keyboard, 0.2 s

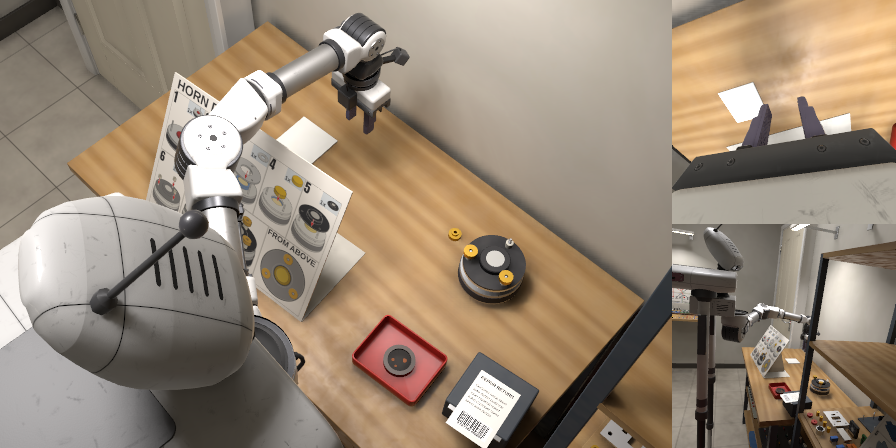R 29 1243 995, -1 100 0, 68 1 -73, 38. Base. Camera 2195, -1 85 52, 100 1 0

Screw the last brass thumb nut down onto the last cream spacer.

B 2 -39 -0.6
